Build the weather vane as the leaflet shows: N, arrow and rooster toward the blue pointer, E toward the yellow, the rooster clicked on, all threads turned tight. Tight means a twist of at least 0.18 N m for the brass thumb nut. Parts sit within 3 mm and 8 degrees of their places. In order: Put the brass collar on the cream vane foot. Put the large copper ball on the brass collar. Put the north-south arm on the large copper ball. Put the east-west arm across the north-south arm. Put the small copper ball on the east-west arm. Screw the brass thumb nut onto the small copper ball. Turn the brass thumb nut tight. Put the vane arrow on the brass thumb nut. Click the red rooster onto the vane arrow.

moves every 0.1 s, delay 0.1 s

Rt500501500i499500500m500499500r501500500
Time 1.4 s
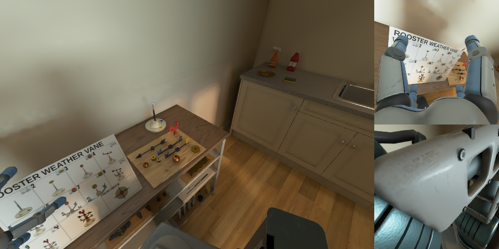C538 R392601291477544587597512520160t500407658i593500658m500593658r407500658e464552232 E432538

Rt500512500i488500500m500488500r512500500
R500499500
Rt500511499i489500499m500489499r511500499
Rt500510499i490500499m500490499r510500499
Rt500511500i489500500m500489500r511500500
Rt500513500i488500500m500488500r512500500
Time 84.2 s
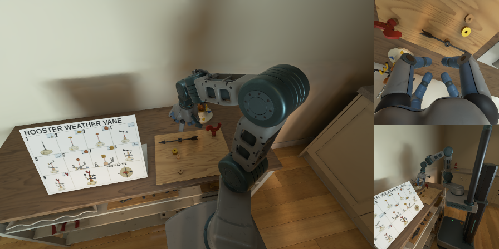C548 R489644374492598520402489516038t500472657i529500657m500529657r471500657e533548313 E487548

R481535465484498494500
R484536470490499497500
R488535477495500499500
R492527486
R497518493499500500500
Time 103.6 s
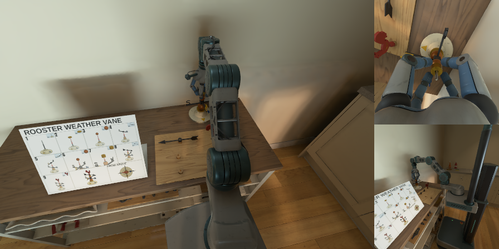C548 R516638429500600500502500600035t500473658i527500658m500528658r473500657e524570357 E487548

R500500500500441500500
R500500500500442500500
R500500500500442500500
R500500500500442500500
R500500500500442500500
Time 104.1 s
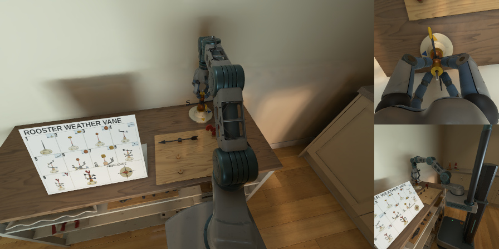C548 R516638429500600499412500548035t500473658i527500658m500528658r473500657e527571358 E487548

R500500500500442501500
R500500500500441501500
R500500500501441500500
R500500500501442500500
R500500500500442500500t500505500i495500500m500494500r504500501
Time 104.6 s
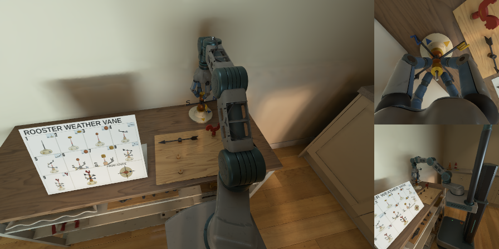C548 R516638429500600500417500445035t500473658i527500658m500528658r473500657e530573358 E487548

R500500500500442500500e506509502
R500500500500443501500t500505500i495500500m500494500r505500500
R501500499500445501500t500504500i495500500m500495500r506500500
R500500500500458500500t500505497i492500496m500491496r508500496e504507500
R500500500501480500500t500510494i485500492m500484491r515500492
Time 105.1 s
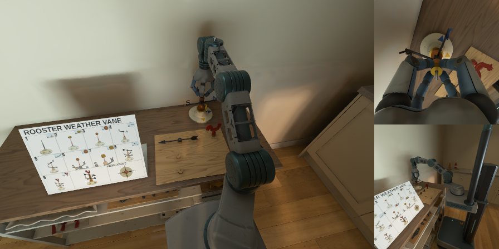C548 R516638429500600499499499400023t500479658i521500658m500521658r478500658e533578359 E487548

Rt500511493i483500490m500481489r518500489
Ri483500491r517500491
Rt500512494i482500490m500481489r519500490
R500499500500500500500m500480489
R500499500500504500500
R500499500500522500500i482500490
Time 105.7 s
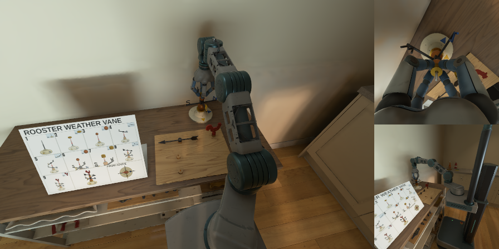C548 R516638429500600500503500400020t500480656i519500656m500520657r480500656e533577359 E487548

R500499500500542500500
R500499500500554500500
R500499500500558500500
R500499500500559500500
R500499500499559500500
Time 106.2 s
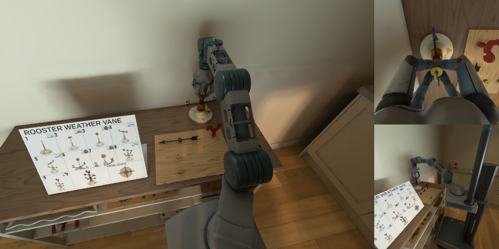C548 R516638429499600500427499432020t500480656i519500656m500520657r480500656e531574358 E487548

R500499500499559499500
R500499500500559499500
R500499500500560500500
R500499500500560500500
R500499501499559500500
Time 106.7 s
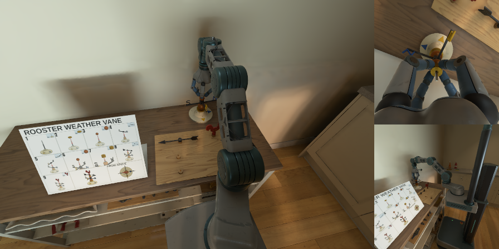C548 R516638429499600500406499534020t500480656i519500656m500520657r480500656e528571358 E487548

R500499500500559500500
R500499500500559499500
R500499500499559499500
R500499500499559500500
R501499500500559500500
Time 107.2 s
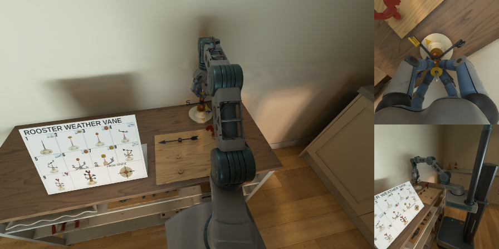C548 R516638429500600499487501599020t500480656i519500656m500520657r480500656e525570357 E487548

R501499500500559500500
R501499500500559500500
R500499500500559500500
R500499500500560500500
R500499500499560500500
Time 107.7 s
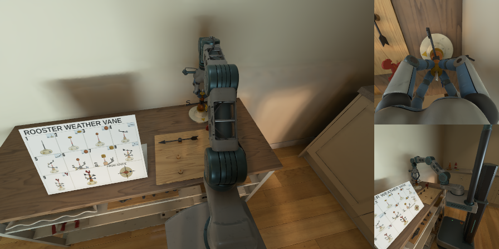C548 R516638429499600500582501557020t500480656i519500656m500520657r480500656e521570357 E487548

R500499500499559500500
R500499500500559499500
R500499500500559499500t500509496i486499492m500485492r515499492
R500499500500559500500t500503499i495500498m500495498r505500498
R500499500500559500500t500499500i501500500m500501500r499500500
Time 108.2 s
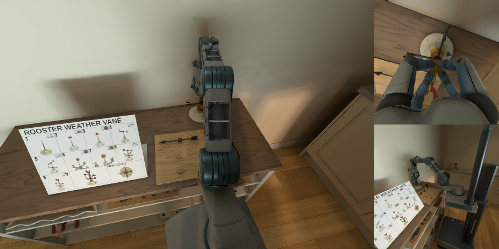C548 R516638429500600499588500452020t500480656i519500656m500520657r480500656e519572357 E487548

R500499500500557499500t500497500i503500500m500503500r497500500
R500499500500551499500t500496500i504500500m500504500r496500500
R500500499500531500500
R500500499500511500500
Rt500499500i503500500m500503500r498500500
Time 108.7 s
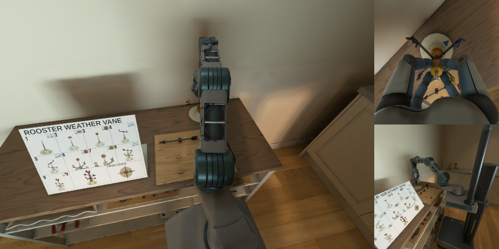C548 R516638429500600500526500403029t500476656i524500656m500524657r475500657e517572357 E487548

Rt500498500r498500500
R500500500500496500500t500497501i503500501
R500500500500478500500r498500501
R500500500500458500500i502500501m500501501
R500500500500446500500m500501500
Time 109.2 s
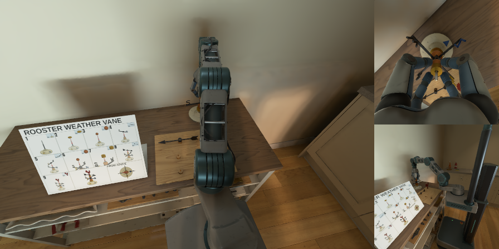C548 R516638429500600500546500411035t500473657i527500657m500527657r473500657e517572357 E487548

R501500500500442501500
R500500500500441501500
R500500500500441500500
R500500500500441500500
R500500500500441501500
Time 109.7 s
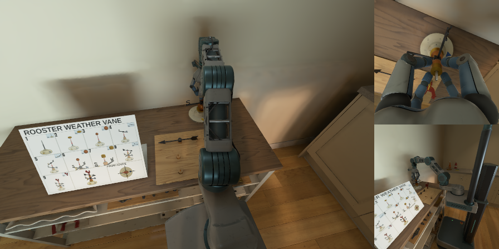C548 R516638429500600499600500498036t500473657i528500657m500528657r472500658e520571357 E487548

R501500500500441501500
R500500500500441500500
R500500500500441500500
R500500500500441501500
R501500500500441501500
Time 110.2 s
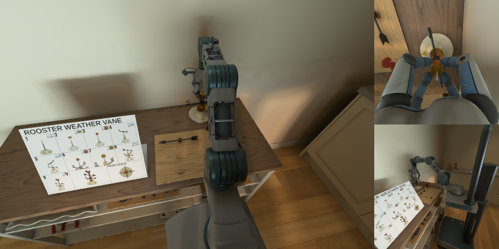C548 R516638429500600500547500588036t500473657i528500657m500528657r472500658e523570357 E487548

R500500500500441500500
R499500500500441500500
R500500500500441500500
R501500500500441501500
R500500500500441501500
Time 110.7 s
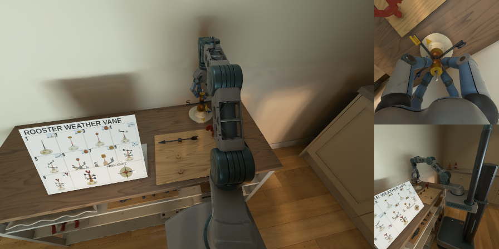C548 R516638429500600500443500582036t500473657i528500657m500528657r472500658e526571358 E487548

R500500500500441500500
R500500500501441500500
R500499500501441500500
R500499500500441500500
R499500500500441500500
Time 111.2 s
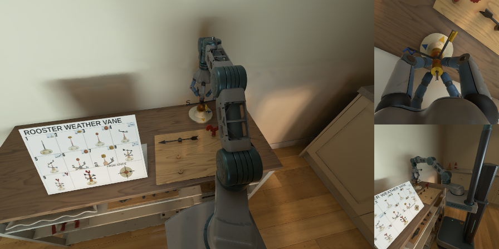C548 R516638429500600500401500487036t500473657i528500657m500528657r472500658e529572358 E487548

R499501500500441500500t500504500i495500500m500496500r506500500e507508501
R500500500500441501500
R501500500500441501500t500505500i495500500m500496500
R500500500500444500500t500505500i495500500m500496500r505500500e504506500
R500500499501450500500t500504500i496500500m500496500
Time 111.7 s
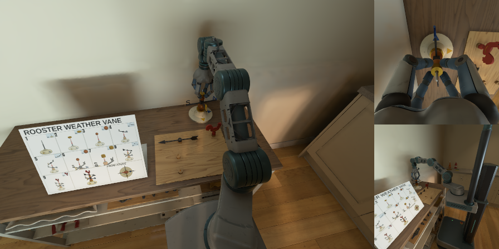C548 R516638429500600499466499406028t500477657i523500657m500524657r477500658e532576359 E487548

R500500499500468500500t500503500m500496500
R500500500500488500500t500503498i495500497m500496498r506500497
R500500500t500508496i488500494m500489495r514500493
Rt500510495i485500492m500486493r517500491
R500499500500504500500t500510495i484500492m500486493r517500491
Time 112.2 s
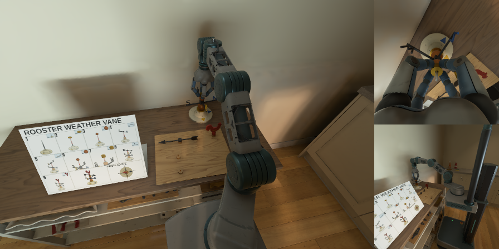C548 R516638429500600500504500400021t500480657i520500657m500520657r480500657e533577359 E487548

R500499500500522500500t500510495i483500492m500485492r518500491
R500499500500542500500t500511495i482500491m500484492r519500490
R500499500500554500500t500512494i481500490m500482491r521500489
R500499500500558500500i480500489m500482490r521500488
R500499500500560500500
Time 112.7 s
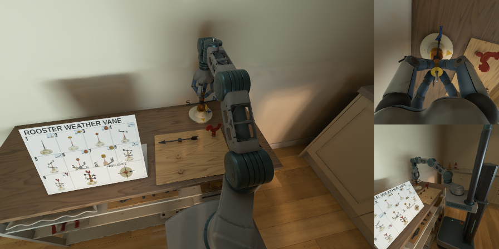C548 R516639429499600500435499424020t500481656i520500657m500520656r480500657e532575359 E487548

R500499500500560500500
R500499500500560499500
R500499500499560499500
R500499500499559500500
R500499500500559500500
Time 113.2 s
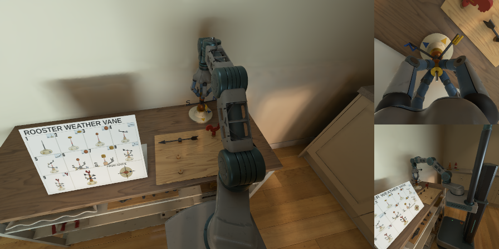C548 R516639429500600499401500514020t500481656i520500657m500520656r481500657e529572358 E487548

R500499500500560500500
R500499500500560500500
R500499500500559499500
R500499500500559499500
R500499500500559500500
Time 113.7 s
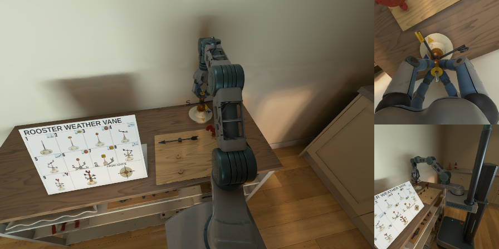C548 R516639429500600500467500595020t500481656i520500657m500520656r480500657e525570357 E487548

R500499500500559500500
R500499500500560500500
R500499500500560500500
R500499500500559500500
R500499500500559500500
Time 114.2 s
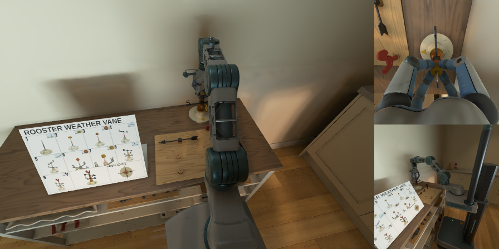C548 R516639429500600500570500572020t500481656i520500657m500520656r480500657e522570357 E487548

R500499500500560500500
R500499500500560500500
R500499500500559500500
R500499500500559500500t500510495i484500492m500486493r517500491
R501499500500560500500t500503499i495500498m500495498r506500498
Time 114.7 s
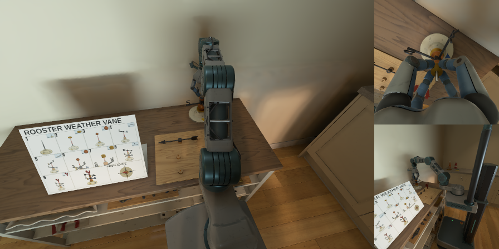C548 R516639429499600500596500470020t500481656i520500657m500520656r480500657e519571357 E487548

R501499500499559500500t500499500i501500500m500501500r499500500
R500499500499557500500t500497500i503500500m500503500r497500500
R500500500500551499500t500496500i504500500m500504500r496500500
R500500499500532499500
Rt500498500
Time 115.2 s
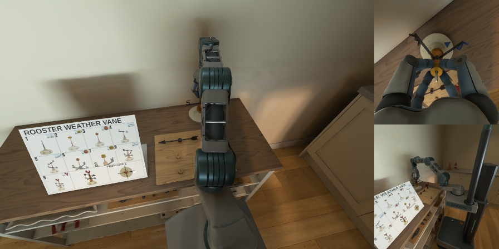C548 R516639429500600500527500404028t500477657i523500657m500524657r476500658e517572357 E487548

R500500500500502500500t500498500i502500500r498500500
Ri502500500m500501500
Rt500498501m500502501r498500500
R500500500500496500500
R500500500500477500500
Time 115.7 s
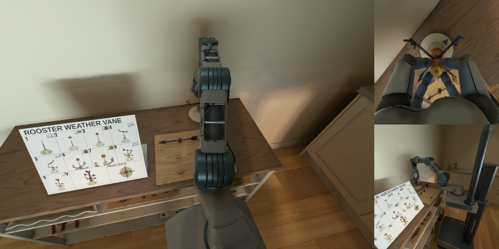C548 R516639429500600500523500403033t500474657i526500657m500526657r474500658e517572357 E487548

R500500500500457500500i501500500
R500500500500446500500
R501500500500442501500
R500500500500441501500
R500500500500441500500
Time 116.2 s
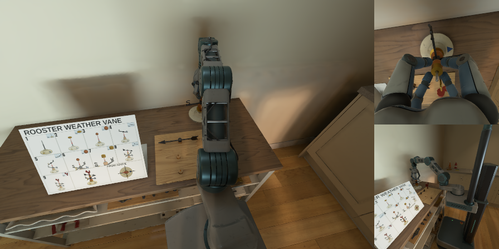C548 R516639429500600499588500453034t500473658i527500657m500526658r473500658e519571357 E487548

R500499500500440500500
R500499500500440501500
R501500500500441501500
R500500500500441501500
R500500500500440500500
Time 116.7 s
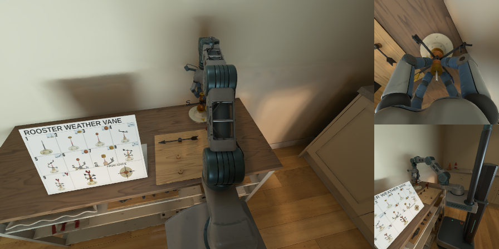C548 R516639429500600500582501558034t500473658i527500657m500526658r473500658e522570357 E487548

R501500500500440500500
R500500500500441500500
R500500500500441501500
R500500500500441501500
R500500500500441500500
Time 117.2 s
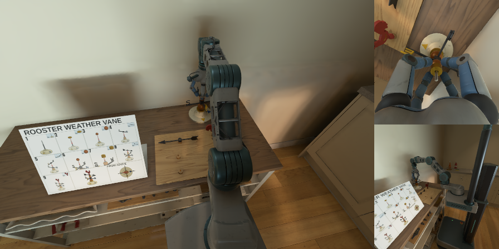C548 R517639429500600499485500599034t500473658i527500657m500526658r473500658e526571358 E487548

R500500500500440500500
R500500500500440500500
R500500500500441501500
R500500500500441501500
R500500500501441500500
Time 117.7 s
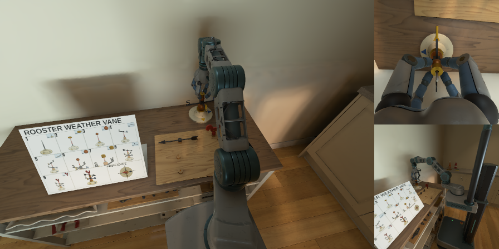C548 R516639429500600499405500531034t500473658i527500657m500526658r473500658e528572358 E487548

R500500500501440500500
R500500499500440500500
R500500500500441500500t500506500i496500500m500495500r506500500
R500500500500441501500
R500500500500441501500t500506500i496500500m500495500
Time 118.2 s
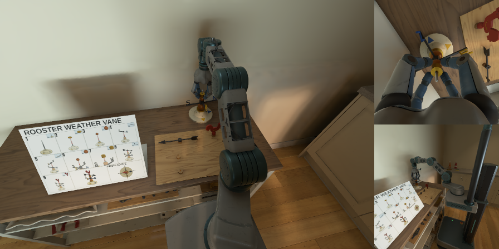C548 R516639429500600499430499429029t500476658i525500657m500525658r476500658e531574359 E487548

R500500500501443500500t500501500i496500501m500496500r501500500
R500500500501449500500t500502499i498500500m500499499r502500499
R500499499500468500500t500506497i493500497m500491496r510500496
Rt500512494i486500492m500485492r517500492
R500500500m500485493
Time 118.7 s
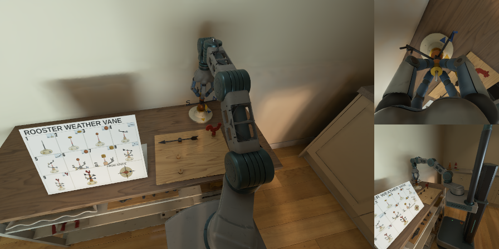C548 R516639429500600499504499400022t500479657i521500657m500521657r479500657e532576359 E487548

Rt500509496i490500495m500488495r512500494
R500499500500504500500t500509496i489500495m500487494r514500493
R500499500500522500500t500510496
R500499500500542500500i488500494
R500499500500555500500i487500494m500485493r515500493
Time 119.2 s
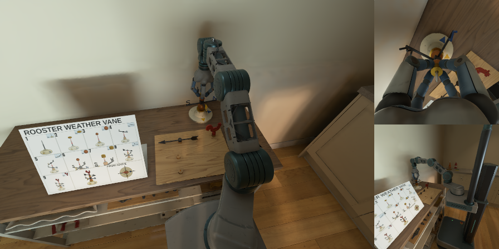C548 R516639429500600499482499402021t500480657i521500656m500520657r480500657e532575359 E487548

R500499500500559500500t500511495i486500493m500484492r517500492
R500499500500560499500t500512494i484500492m500482491r518500491e495498499
R500499500500560499500r518500490
R500499500500560500500
R500499500500560500500m500483491r518500491
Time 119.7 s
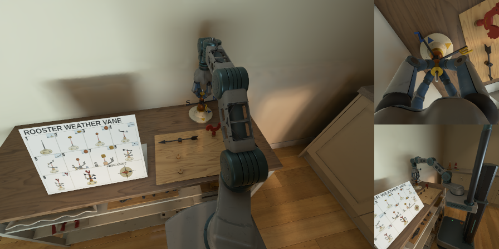C548 R516639429500600500404500470021t500480657i520500656m500520657r481500657e529572358 E487548

R500499500499560500500
R500499500499560500500
R500499500500560500500
R500499500500560500500
R500499500499560500500
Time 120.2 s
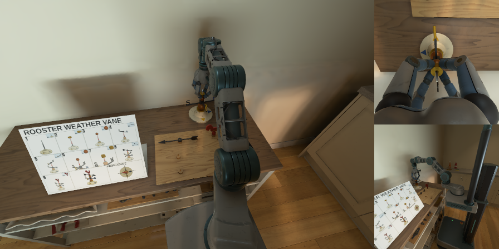C548 R516639429499600500431500573021t500480657i520500656m500520657r481500657e526571358 E487548

R500499500499560500500t500509496i488500494m500487494r513500493
R500499500500560499500t500503499i496500498m500496498r505500498
R500499500500560499500t500499500i501500500m500501500r499500500
R500499500500558500500t500497500i503500500m500503500r497500500
R500500500500552500500t500495500i505500500m500505500r495500500
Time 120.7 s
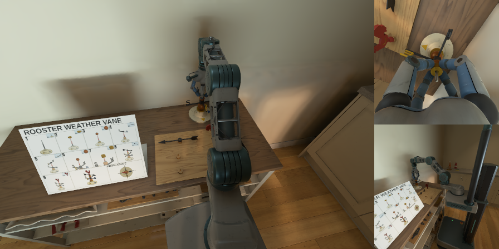C548 R516639429500600500534500594024t500479658i522500657m500521657r479500658e523570357 E487548

R500500500500532500500
Rm500503500
Ri501500500r498500500
Rt500499500
R499500499500496500500i501500501m500501501
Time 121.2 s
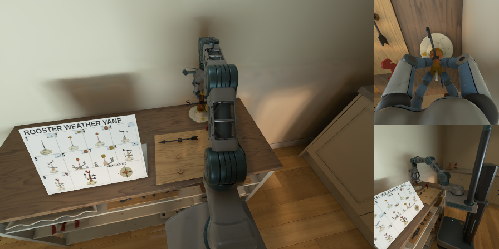C548 R516639429500600500567500574032t500474658i526500657m500526657r474500657e522570357 E487548

R500500500500480500500r499500500
R500500500500461500500
R500500500500450500500
R500500500500447500500
R500500500500446501500
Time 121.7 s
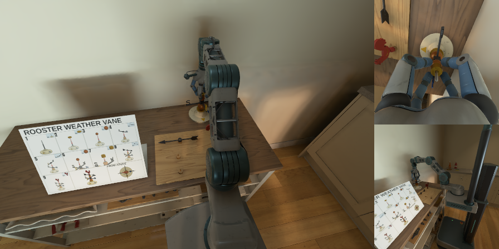C548 R516639429500600500515500599034t500473658i527500658m500527658r473500657e524570357 E487548

R500500500500446501500
R501500500500446500500
R500500500500445500500t500505500i495500500m500494500r505500500
R500500500500445500500
R500500500500446500500t500505500i494500500m500494500r505500500
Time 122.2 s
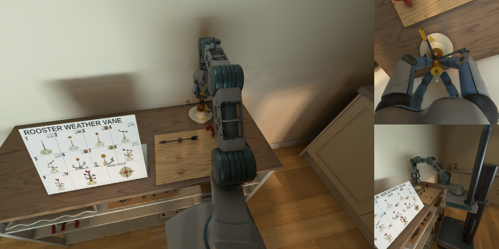C548 R516639429500600499424500565030t500476658i525500658m500524658r475500657e527571358 E487548

R500500500500448500500i497500500m500498500
R500500500500453500500t500504498i494500497m500493496r506500497
R500500500500471500500t500509495i487500493m500485492r513500493
Rt500512493i481500489m500480489r518500490
Rt500512494i481500490m500479489r518500491
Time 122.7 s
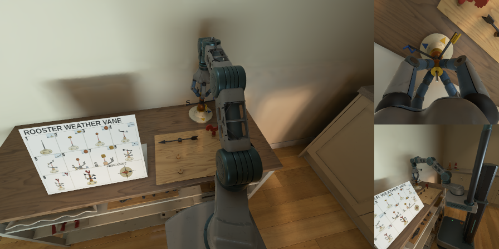C548 R516639429500600499400500496021t500480657i521500657m500520657r480500656e528572358 E487548

R500498500501500500500t500513494i480500490m500479489r518500491
Ri480500489r519500490
Rm500479488
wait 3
R500497500
hold
hold
R500497500500519500500t500517491i473500484m500472483r526500485
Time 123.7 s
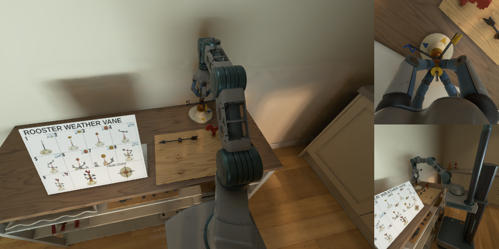C548 R516639429500600500400500496021t500480656i520500656m500520657r481500656e528572358 E487548

R500497500500539500500t500519489i471500482m500470481r527500483
R500497500500548500500
R500498500500550500500
R500498500500550500500
R500499500500547500500
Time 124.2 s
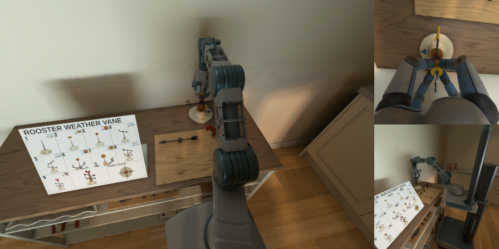C548 R516639429500600499423500564020t500481656i520500656m500520657r481500656e526571358 E487548

R500500500500540500500
R500501500500533500500
R500501500500529500500
R500502500500528500500
R500502500499528500500
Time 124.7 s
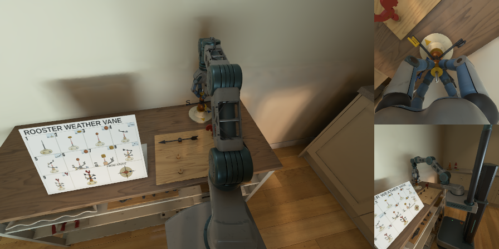C548 R516639429499600500479500598020t500481656i520500656m500519657r481500656e524570357 E487548

R500501500499528500500
R500501500499528499500
R500501500500527499500
R500501500500521500500
R500500500500500500500
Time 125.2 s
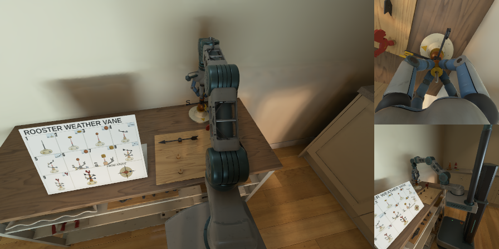C548 R516639429500600500529500596020t500481656i520500656m500519657r481500656e523570357 E487548

hold
hold
hold
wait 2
R501501500500504500500
R501502500500507500500
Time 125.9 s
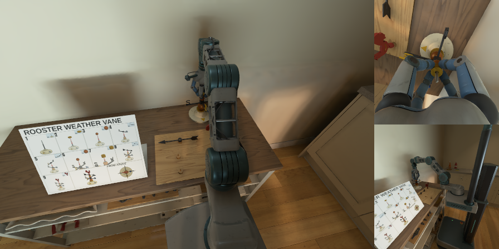C548 R516639429500600500526500597020t500481656i520500656m500519657r481500656e523570357 E487548

R501502500500506500500
hold
hold
R501500500t500514493i478500487m501477487r521500488
R501499500t500505498i492500497m500492497r507500497
Rt500499500i501500500m500501500r499500500
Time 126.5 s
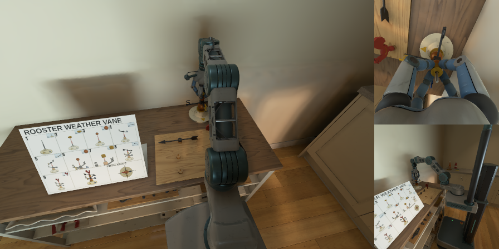C548 R516639429500600500532500595020t500481656i520500656m500520657r481500656e523570357 E487548

Rt500497500i503500500m500503500r497500500
Rt500496500i504500500m500504500r496500500
hold
Rt500499500m500502500r498500500
Rt500499500i501500500m500502500r498500500
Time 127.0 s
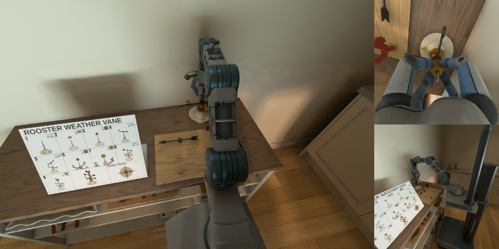C548 R517639429500600500532500595029t500476656i525500657m500524657r476500656e523570357 E487548

R499500500t500498501i502500500m500503500r498500501
R499501500t500497501r497500501
hold
Ri501500500
Rt500499500
Rr499500500
R500499500
R500497500
